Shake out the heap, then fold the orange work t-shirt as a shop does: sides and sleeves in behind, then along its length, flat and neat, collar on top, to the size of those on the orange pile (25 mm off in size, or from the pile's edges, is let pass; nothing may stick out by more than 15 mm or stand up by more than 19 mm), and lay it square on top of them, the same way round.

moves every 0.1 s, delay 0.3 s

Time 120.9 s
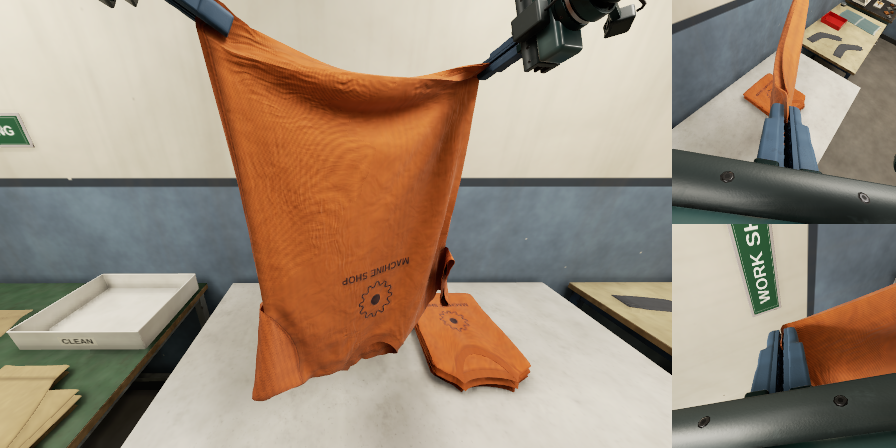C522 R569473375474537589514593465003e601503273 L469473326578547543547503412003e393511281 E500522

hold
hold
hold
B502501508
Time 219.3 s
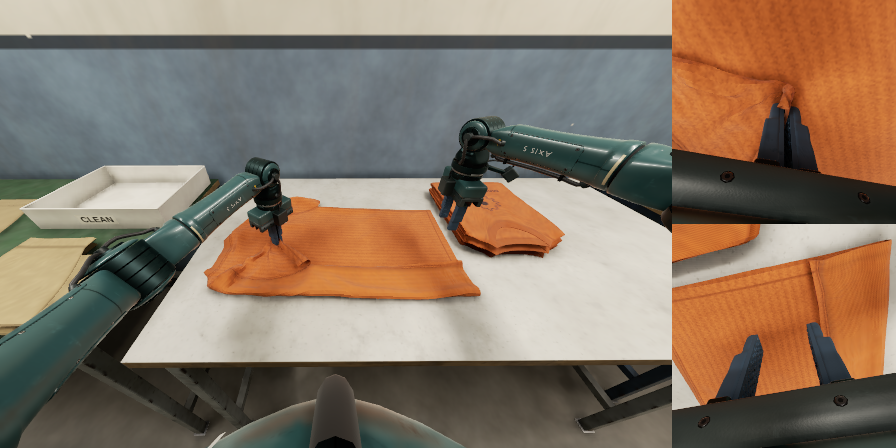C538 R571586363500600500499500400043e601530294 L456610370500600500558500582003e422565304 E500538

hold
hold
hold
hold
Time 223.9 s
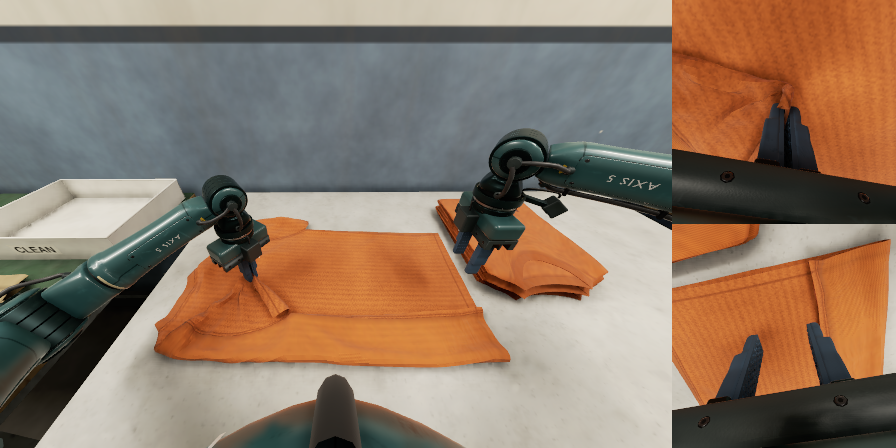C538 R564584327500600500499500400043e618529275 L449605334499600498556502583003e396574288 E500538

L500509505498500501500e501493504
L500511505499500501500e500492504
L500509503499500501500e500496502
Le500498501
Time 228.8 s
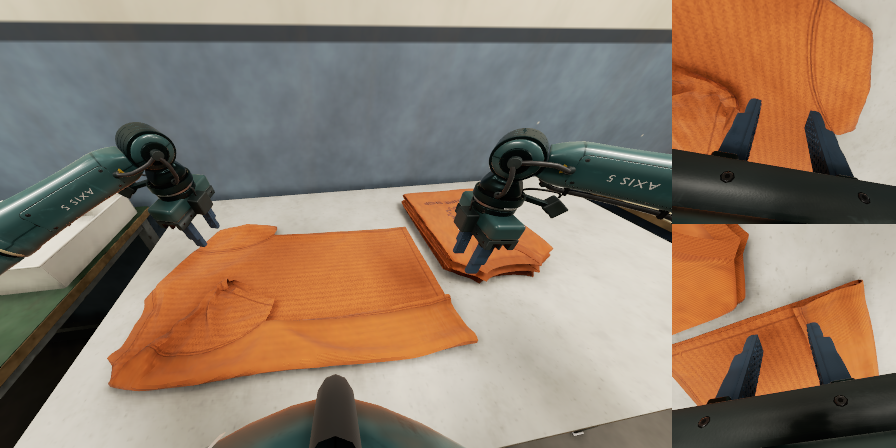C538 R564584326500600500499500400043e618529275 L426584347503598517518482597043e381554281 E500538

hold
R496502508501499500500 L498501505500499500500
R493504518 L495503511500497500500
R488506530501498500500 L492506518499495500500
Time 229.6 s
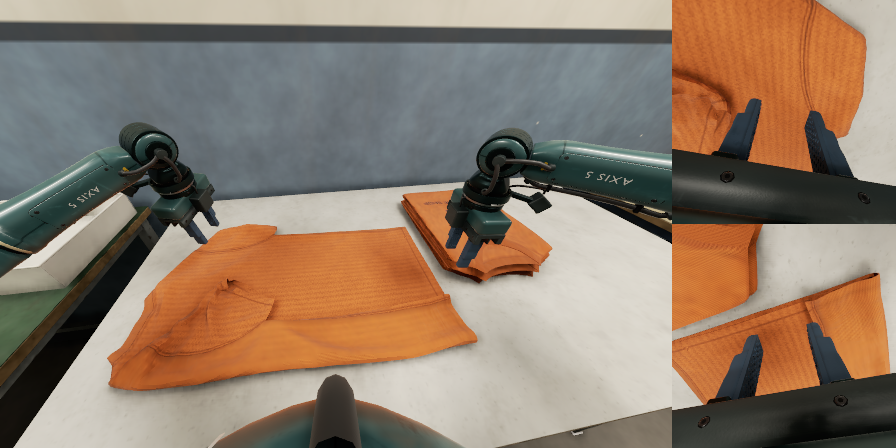C538 R561585333500600501501501400043e615530280 L424585351502599517514483598043e382554283 E500538

R483508542503497501500 L489506526500493500500
R483509543503496500500e468502522 L489507526499492501500
R483508543503496500500 L489507525499492501500
R483508543504497500500 L489506526500493500500
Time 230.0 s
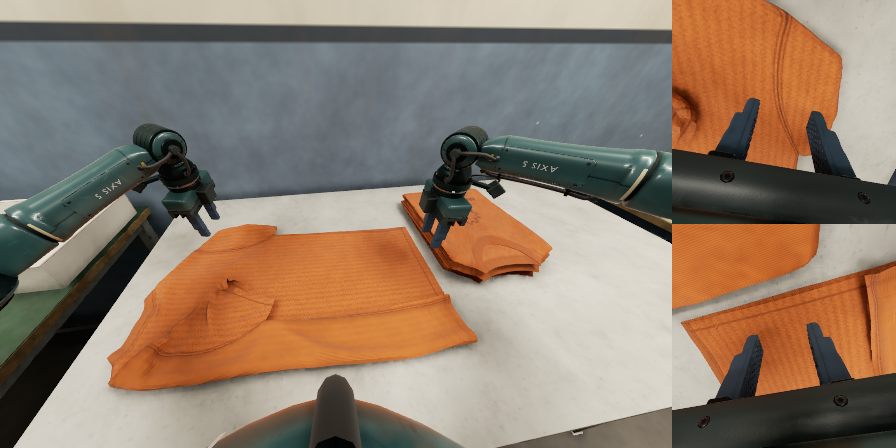C538 R554588351500600504506504400043e604531292 L420588362501599516504484599046e387554288 E500538

R484508541503497500500 L489506525500493500500
R487507535503497500500 L491505521500494500500
R490505525 L493504515500496500500
R495502513502499500500 L496502507
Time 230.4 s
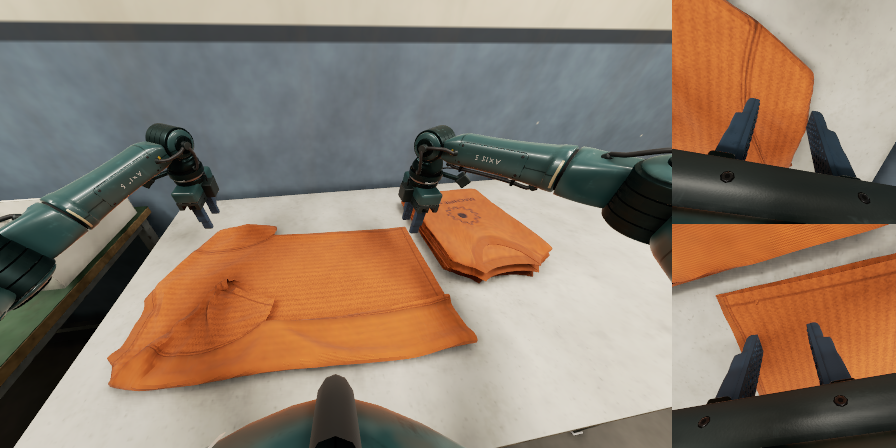C538 R548592368499600508511508401043e589533301 L415591372499599514493486599046e394553294 E500538

R498500505 L499500503500499501500
hold
hold
R502504502499500500500 L501505500499500500500
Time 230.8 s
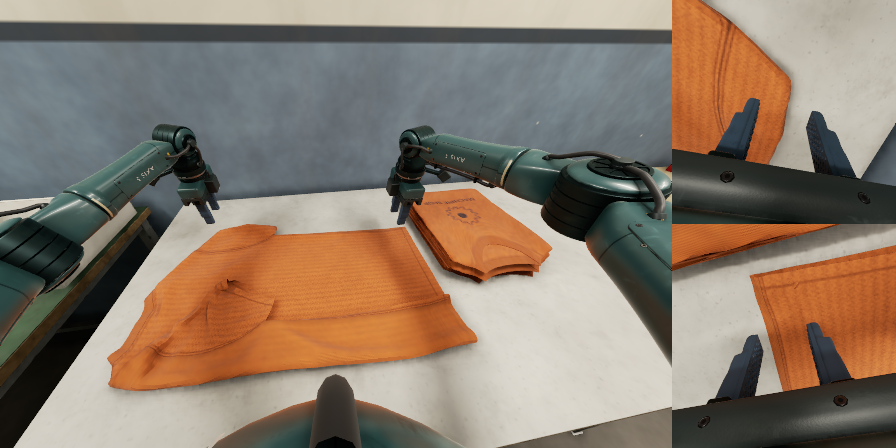C538 R543594379499600510514510401043e577536306 L412593379499599514487486598046e400552299 E500538

R505509504498500500500 L502511500498500499500
R507516506497500500500 L504517501497500499500
R509521507497500500500 L505521502495500499497
R510523508497500499500 L505523503494500499500
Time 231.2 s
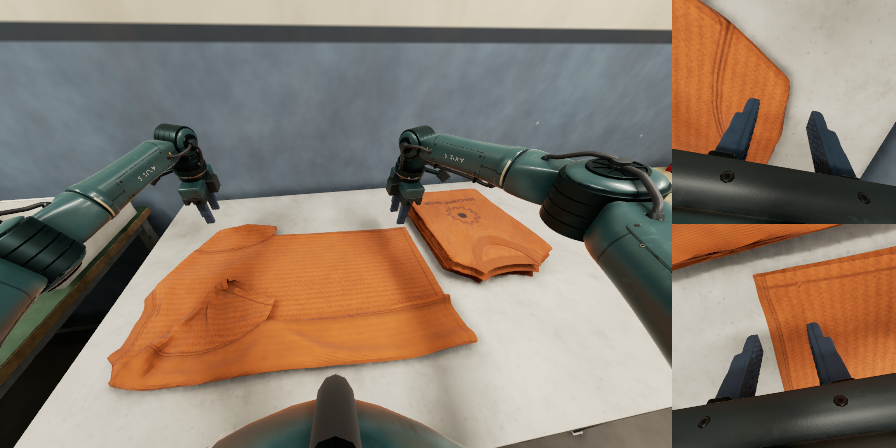C538 R544594380499599510514510401043e577536307 L412593379498599513486487598046e401552299 E500538

R511522509497500499500 L505523503495500499500
R508517508497500499500 L504518502496500500500
R506513505498500500500 L503513501497500500500
R503507502499500500500 L501507500
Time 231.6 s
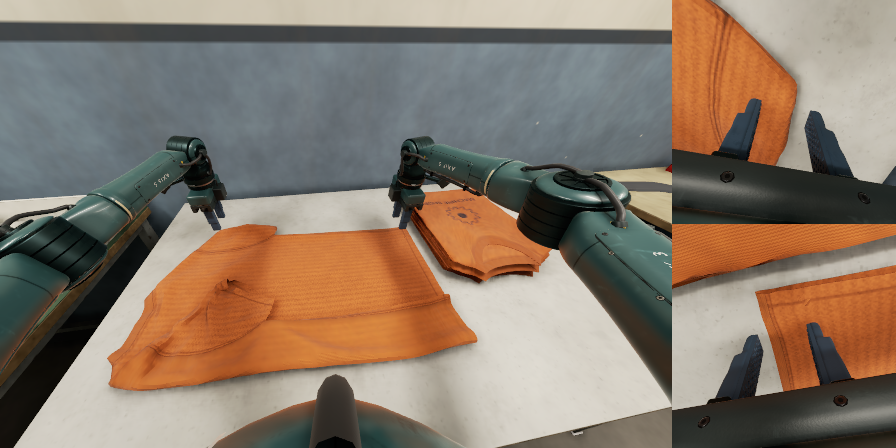C538 R547602382499600505514506401043e571541308 L414601380499600506486493599043e406553302 E500538

hold
L500500500
hold
hold
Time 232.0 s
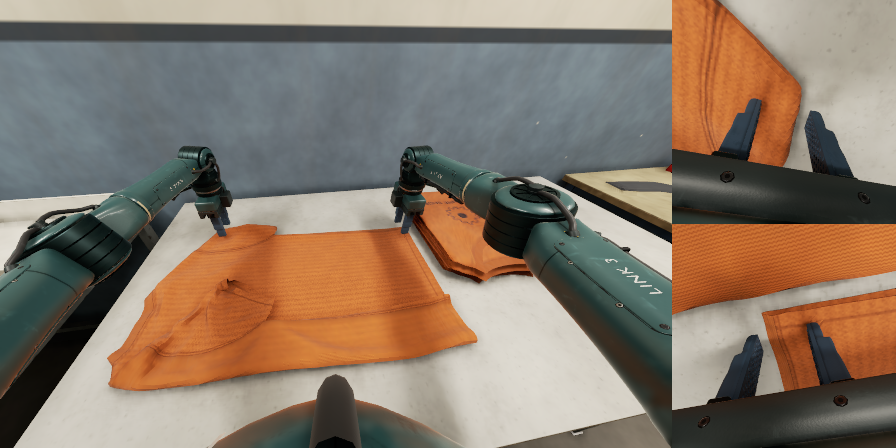C538 R550608384499600502514502401043e562546309 L416607380500600502486498599043e411554304 E500538

hold
R500501500 L500501500
R500503500 L500503500
R500504500 L500504500
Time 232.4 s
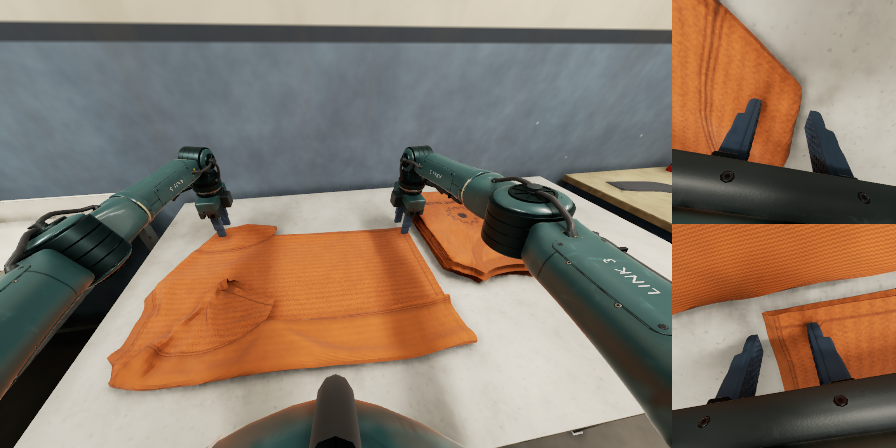C538 R550608384499600502514502401043e562546309 L416607380500600502486498599043e411554304 E500538

R500504500500500500490 L500503500500500500490
R500502499 L500502498
R501501497500500500485 L501501497500500500488
R501500496 L500500496
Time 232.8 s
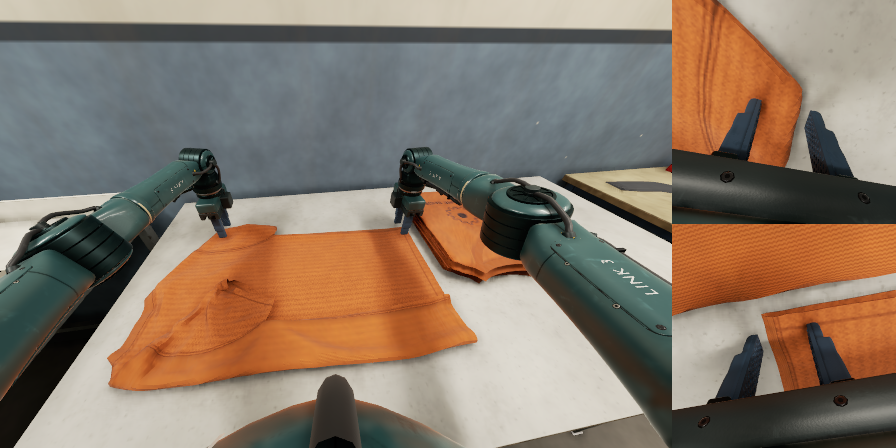C538 R550609384499600502514502401043e562546309 L416608380500600502486498599042e411554304 E500538

R501501496500500500493 L501500496500500500490
R501501497 L500501496500500500493
R500501497500500500494 L501502497500500500494
R500501497 L500502497
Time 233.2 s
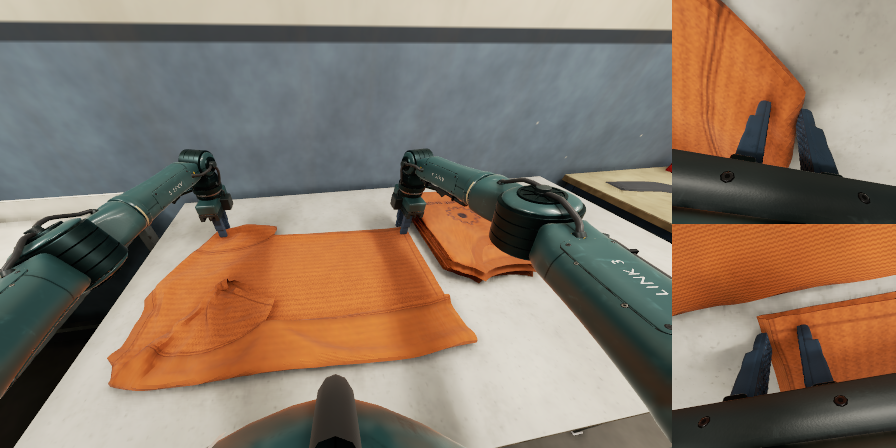C538 R550609383500600502514502401022e565546309 L416608379500600502486498599022e410555303 E500538

R500502497500500500487 L501503497500500500481
R501502496 L501503496
R501502495 L501503496
R501502497 L500502497
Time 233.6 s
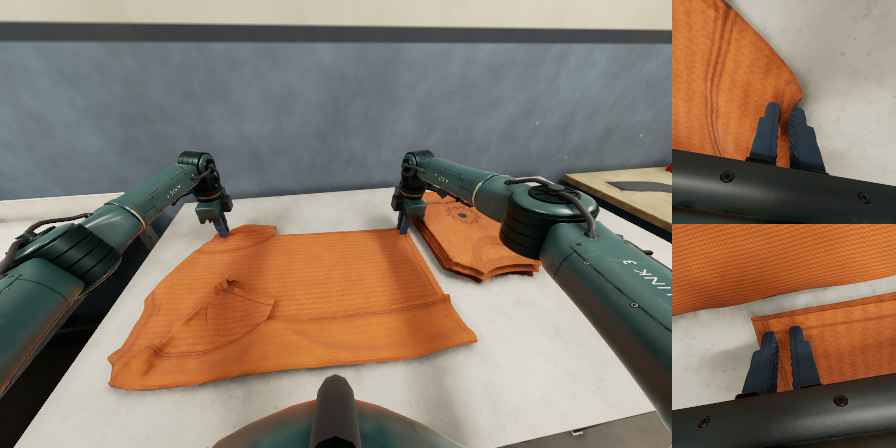C538 R550610382500600502514502401009e568546309 L416609378500600502486498599007e408556302 E500538

R500502499 L500502499
L500502500
hold
R500501500
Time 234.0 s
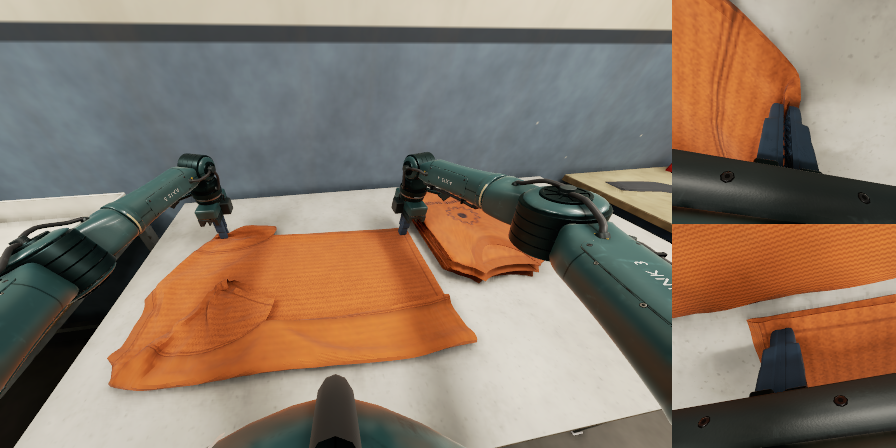C538 R551611381500600502514502401000e571546308 L416610376500600503486497599003e406558301 E500538

hold
R500499500
R499496500
R499493501499500500510
R499492503
R499494504500500500527
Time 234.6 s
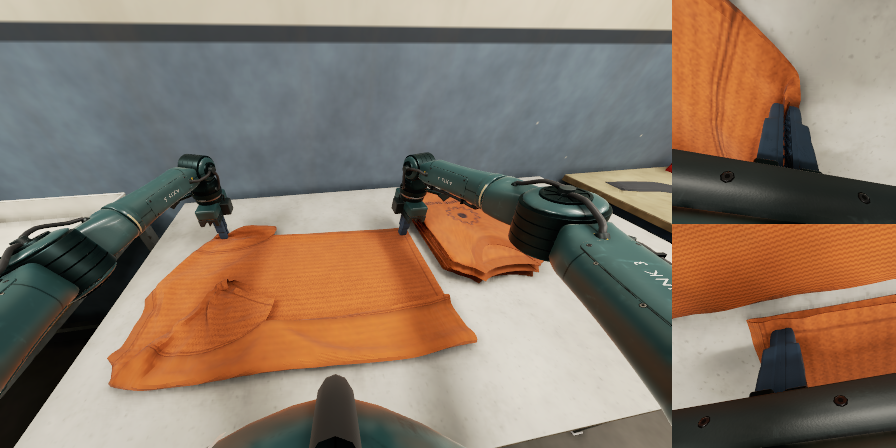C538 R551611381500600502514502401000e571546308 L416610376500600502486497599003e406558301 E500538

R499497506
R499498507500500500519
R499500507
R499501505499500500505
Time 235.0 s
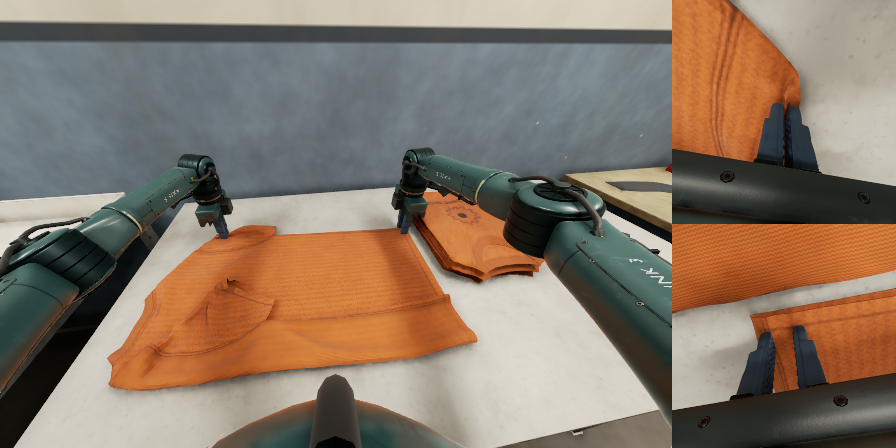C538 R550608382500600502514502401023e569545309 L416610376500600502486497599003e406558301 E500538

R500502503
R499503502
R500506501500500499500
R500507500
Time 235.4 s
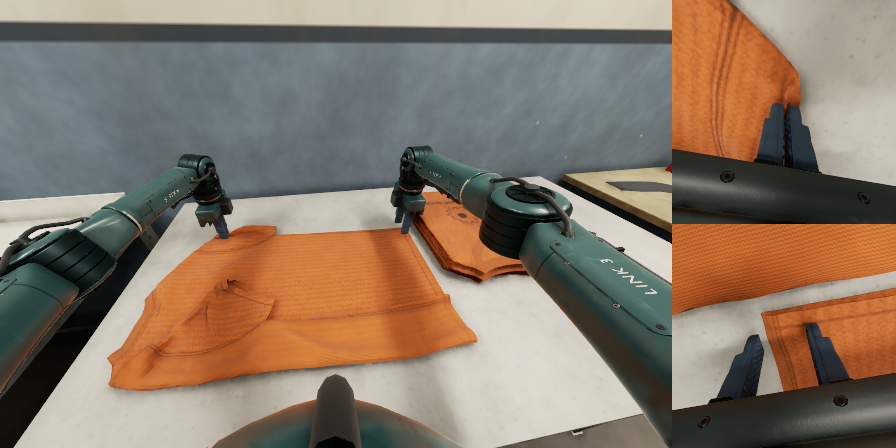C538 R550608384499600501514501401042e561546310 L416610376500600502486497599003e406558301 E500538

hold
hold
hold
hold
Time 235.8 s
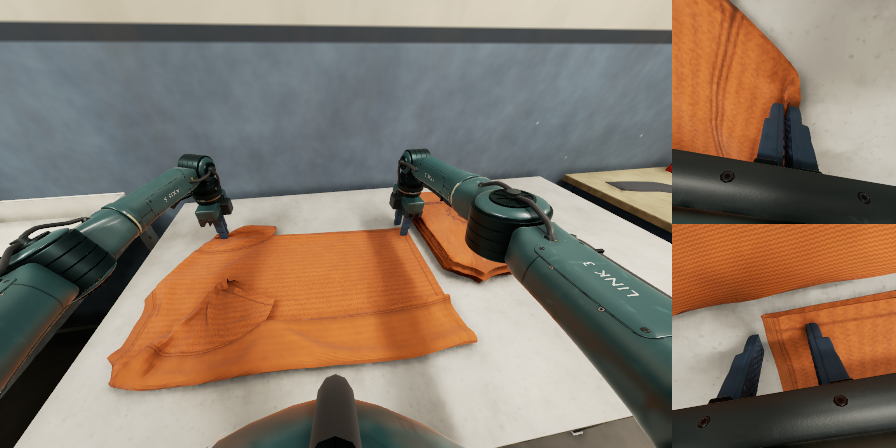C538 R550610384500600500514500401042e557548310 L416610376500600502486498599003e406558301 E500538

R500502500
R500503500
R500504500
R500504500
R500504500
R500505500
